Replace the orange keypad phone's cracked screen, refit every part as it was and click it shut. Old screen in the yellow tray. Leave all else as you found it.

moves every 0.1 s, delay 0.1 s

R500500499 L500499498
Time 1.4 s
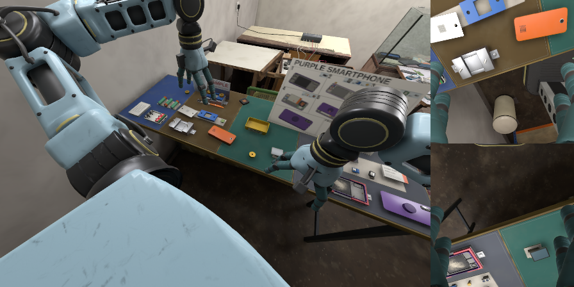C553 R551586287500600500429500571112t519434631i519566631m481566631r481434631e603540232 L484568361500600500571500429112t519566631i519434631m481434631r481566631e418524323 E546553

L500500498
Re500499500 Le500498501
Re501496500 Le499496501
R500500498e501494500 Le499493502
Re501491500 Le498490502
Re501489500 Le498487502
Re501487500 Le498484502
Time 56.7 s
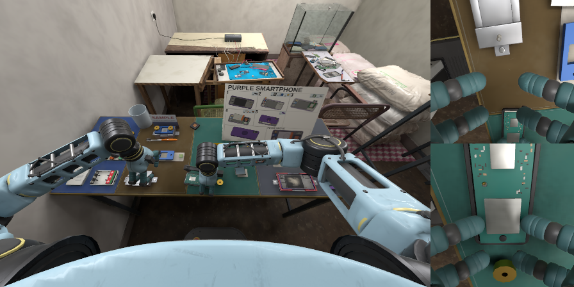C554 R495646305500600500514500599029t519478609i519523610m481518607r481480608e570578299 L440623306500600500515500599026t519521609i519479609m481479609r481521609e382573256 E500555

Ri500497499r500498501
R501499499t500501500
R501495499t500502499i500496498
R501490499m500499500r500501500 L503500499
R504478499 L513501499
R510468499500499500500t500503499i500495498 L527503498
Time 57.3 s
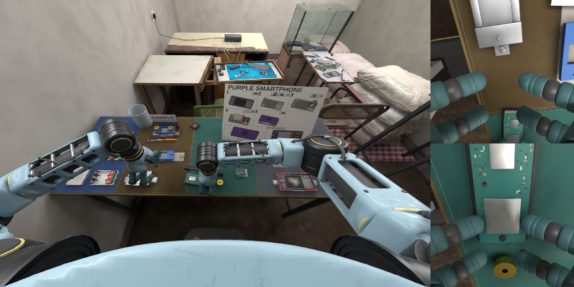C554 R495644305500600500514500599029t519478609i519523610m481520608r481478609e570578299 L440623306500600500515500599026t519521609i519479609m481479609r481521609e382574256 E500555

R526464499500496500500e527480503 L546506498
R544466499500494500500i500496498 L561509497
R559477499501492500500t500502499m500501500r500499500 L571511497e547532543
R569487499501491500500i500497498 L576511496e550521548
R573495498500491500500 L577511496e551510550
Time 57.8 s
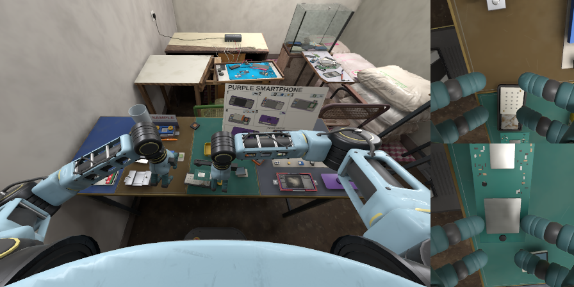C554 R508632305499600501508499600029t519478609i519523610m481519608r481478609e582571299 L460626306500600500514500599026t519521609i519479609m481479609r481521609e393585266 E500555

R574498498500490499500r500499500 L576512496e555507546
R575500498500490499500 L573517496e559510536
R573503498500490499500i500496498 L568523496e557513525
R568515498500491499500m500499500r500501500 L552528497
R559527498500492499500t500503499i500495498 L533530497
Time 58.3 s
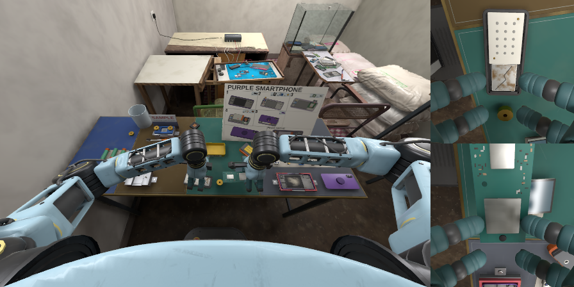C555 R536632305499600502494498600029t519478609i519523610m481520608r481477609e607564285 L488633305499600500515500599026t519521609i519479609m481479609r481521609e414589283 E500555

R542536498 L516523498
R524538499501497499500 L505514499
R510532499t500502499i500496498
R503523499r500499500
R501513499i500497499m500501501
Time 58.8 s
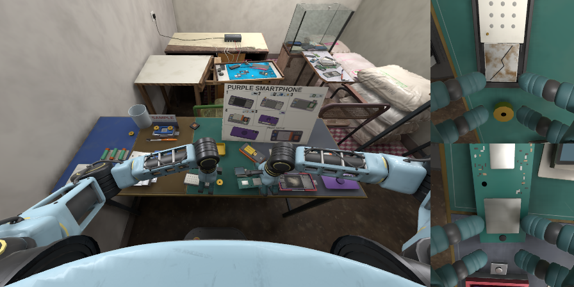C554 R549645305499600502489498599029t519478610i519523610m481519608r481478609e616564274 L494640305500600500515500599026t519521609i519479609m481479609r481521609e421592284 E500555

R500506499 L499500499500500500500
R500502499500500500500t500501499r500499500
Rm500501500
Rt500502499
Ri500495498m500499499r500501500
Rt500503499i500494497m500497498r500503499
Rt500504499i500493497
Rr500503499
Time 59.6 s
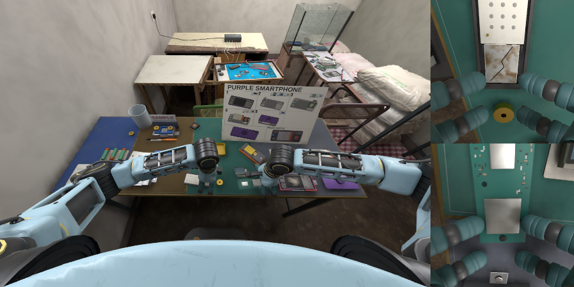C554 R550647305499600502488498599029t519478609i519523610m481519608r481478608e616566274 L494640305500600500515500599026t519521609i519479609m481479609r481521609e421593284 E500555

Ri500494498r500501500
Rt500503499i500495498m500501501
Rt500502499i500496498r500498500
Rm500502501
Ri500497499m500502501r500498501
Rr500498501
Rt500501500m500502501
Rt500499501i500500499m500504501r500498501
Rt500497502i500502501m500506502r500497502
Rt500496502i500503501m500506502r500496502
Rt500495502i500503501
Rr500496502
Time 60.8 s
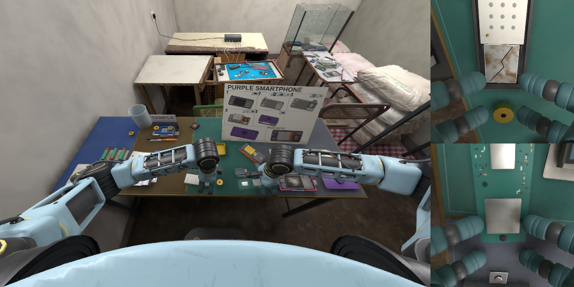C554 R550647305499600502488498599031t519477609i519524610m481524610r481477609e616566274 L494640305500600500515500599026t519521609i519479609m481479609r481521609e421593284 E500555

Rt500495502r500496503
Rr500496502
Rt500496502r500495502
Rt500496502r500495502
Rr500495503
hold
Rt500496502
Rr500495503
R500497498t500496502
R500490498
R499487498t500496502
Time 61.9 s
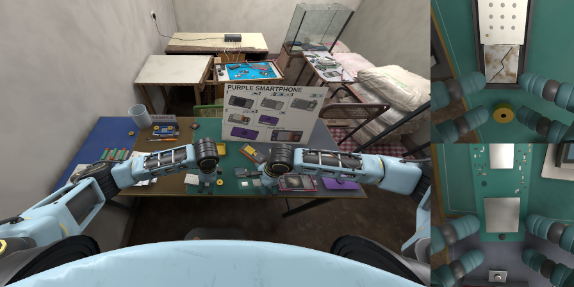C554 R550646305499600502488498599037t519473611i519526611m481526611r481473611e616565274 L494640305500600500515500599026t519521609i519479609m481479609r481521609e421593284 E500555

R499488499t500499500r500499500
Rt500501499r500501499
Rr500502498
Rt500501499
hold
hold
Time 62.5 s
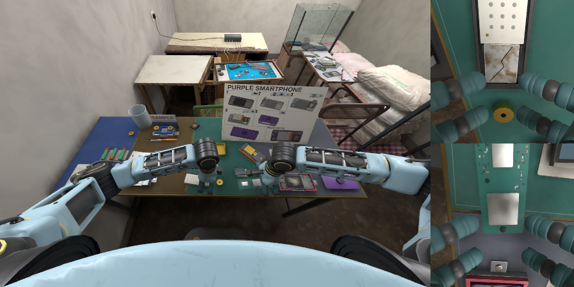C554 R550643305499600502488498599037t519473611i519526611m481526611r481474611e616564274 L494640305500600500515500599026t519521609i519479609m481479609r481521609e421593284 E500555

hold
R499500499
R498500500
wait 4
L499507499
L498514498500501500500
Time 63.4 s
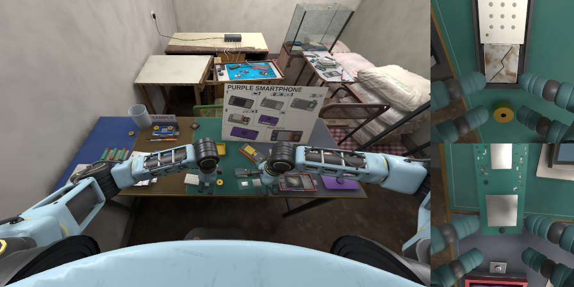C554 R549643305499600502488498599037t519473611i519526611m481526611r481474611e616565274 L494640305500600500515500599026t519521609i519479609m481479609r481521609e421593284 E500555

L498518498
L499517498
L499511499500501500500
L500506499
hold
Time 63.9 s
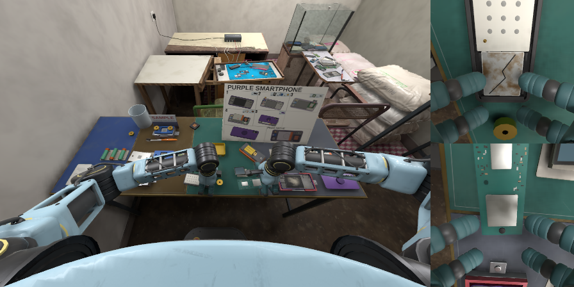C554 R549643305499600502488498599037t519473611i519526611m481526611r481474611e616565274 L494646304500600500516500599026t519521609i519479609m481479609r481521609e421594283 E500555

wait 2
Lt500496500i500504500m500503500r500496500
Lt500498499i500502499m500502499r500498499
Lt500497499i500505498m500505498r500495498
Lt500497498i500506497m500505497r500495497
Lt500496498m500505498
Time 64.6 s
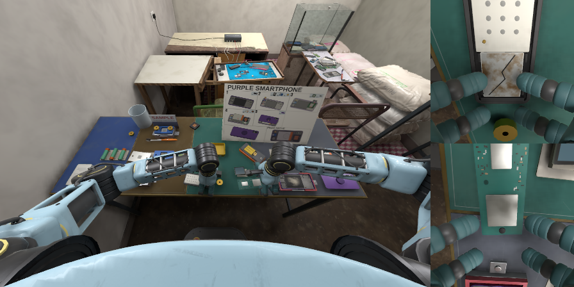C554 R549643305499600502488498599037t519473611i519526611m481526611r481474611e616565274 L494646304500600500516500599023t519519609i519480609m481482608r481519608e421594283 E500555

Li500507497r500496499
Lt500495498i500508496m500503499r500497499
hold
hold
R499488499500498500500i500500499 L499496499
R497476500500495500500 L499490500
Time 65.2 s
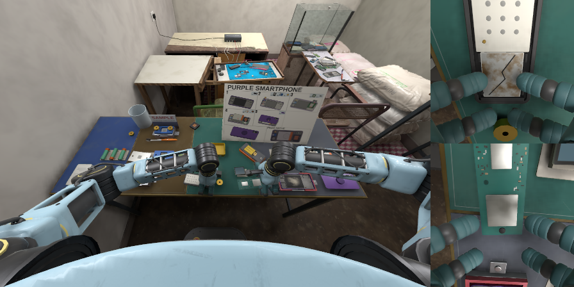C554 R549643305499600502488498599037t519473611i519526611m481526611r481474611e616565274 L494646304500600500516500599023t519519609i519480609m481488606r481513606e421594283 E500555

R493465504500485500500e500485506 L500478502
R488462507500474499500t500501499 L501467507500499500500
R483470511500463499500 L504462522500497500500
R480480512500457499500 L507463539500495500500
R479490514500454499500i500500501 L510474555500493500500
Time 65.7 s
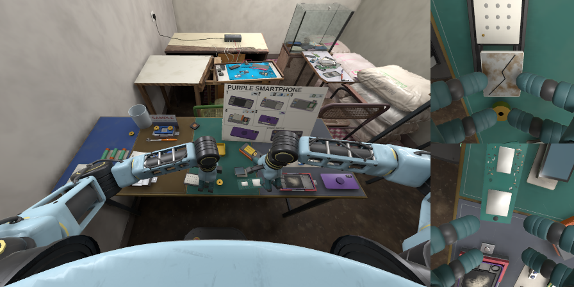C554 R546632307499600502466498594035t519474610i519525610m481526611r481474611e615560277 L494638307500600500515500599023t519519609i519480609m481488606r481513605e422592285 E500555

R479494514500454499500 L512485565500492500500
R479495513500453499500 L513493569501492500500
R479496513500453499500e481496522 L512497568501492500500
R479496513500453499500 L510498559501493499500
R479496513500453499500 L508499546501494499500
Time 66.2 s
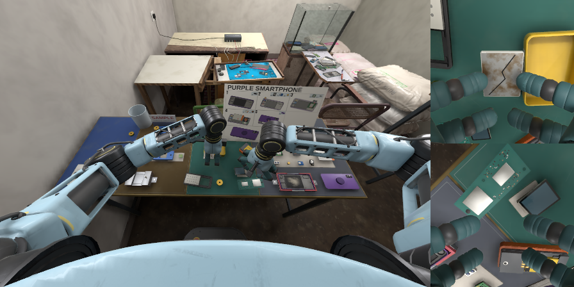C555 R538629312500600501417499556035t519474610i519526611m481526611r481474611e609560285 L499632331499600499505501600023t519519609i519480609m481488606r481513605e433584294 E500555

R479495513500454500500 L505500528502496499500
R479495512499455500500 L502500514
R482496511500461500500
R486497508500469500500
R491498505500481500500
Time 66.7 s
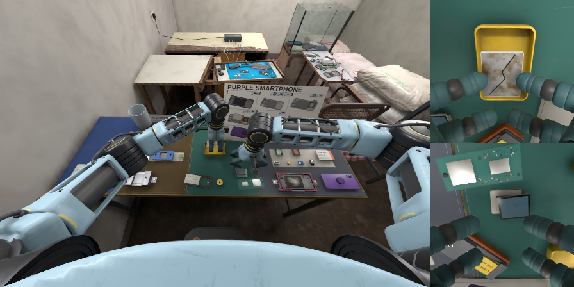C555 R530628318500600500400500498035t519474610i519526611m481526611r481474611e601558292 L501631343500600500500500600023t519519609i519480609m481488606r481513605e440580297 E500555

hold
hold
hold
hold
L496511500
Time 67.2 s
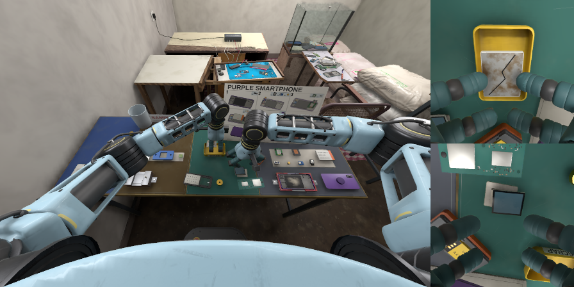C555 R528627319500600500402500481035t519474610i519526611m481526611r481474611e599558293 L501631343500600500500500600023t519519609i519480609m481488606r481513605e440580297 E500555

L494521500
L493528500
L495528500
L496526499
L498522499
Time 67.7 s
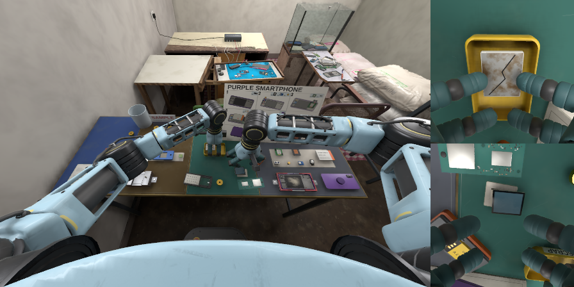C555 R528627319500600500402500481035t519474610i519526611m481526611r481474611e599558293 L499640344500600500500500600023t519519609i519480609m481488606r481513605e439583295 E500555

L499515499
L499508499
hold
hold
hold
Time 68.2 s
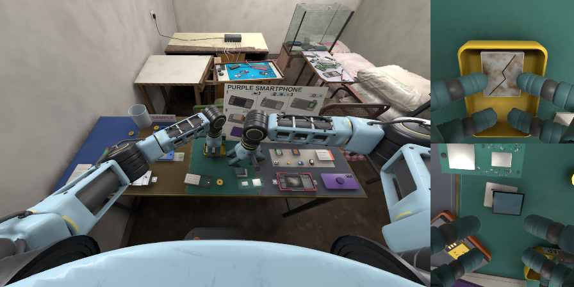C554 R528627319500600500402500481035t519474610i519526611m481526611r481474611e599558294 L499644344500600500500500600023t519519609i519480608m481488606r481513605e440584295 E500555

L499500500
hold
hold
hold
L499500499500500500500
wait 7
Li500506497
Lt500498499i500502499
Lt500501500i500499500m500499500r500501500
Lt500503500i500497500m500497500r500503500
hold
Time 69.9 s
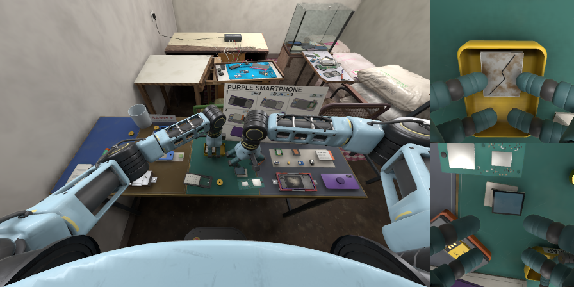C555 R528627319500600500402500481035t519474610i519526611m481526611r481474611e599558294 L499644344499600500500500600023t519519609i519480609m481488606r481513605e440584295 E500555

hold
Lt500503501i500497501
Li500497501
L500499499t500503501
L500496499i500496501
L500493499t500503501i500496502
L500489499t500503501i500496502
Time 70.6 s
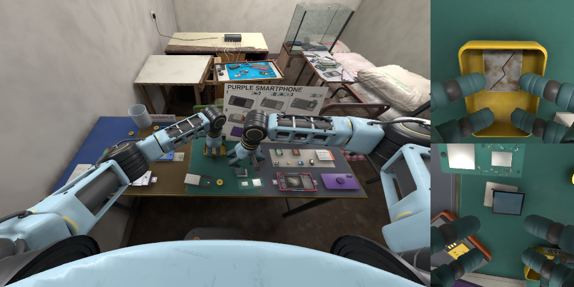C555 R528627319500600500402500481035t519474610i519526611m481526611r481474611e599558294 L499643344499600500500500600027t519522608i519478608m481485606r481516606e440584295 E500555

L499486499t500500501i500499501m500497501r500503501
L499488499t500498500i500503500m500495502r500504502
Lr500504503
Lm500496502r500503502
Lr500502502
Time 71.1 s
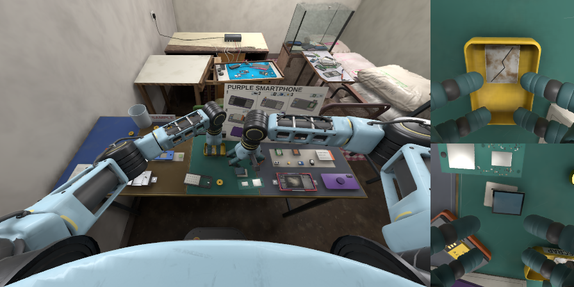C555 R528627319500600500402500481035t519474610i519526611m481526611r481474611e599558294 L499639344500600500500500600029t519522609i519477609m481481607r481519607e439583295 E500555

Lr500502501
Lm500499501
L498497498500498500500
L496493496500495500500
L492487494500490500500
L489481491500484500500
R498504500501501500500 L487478490500481500500
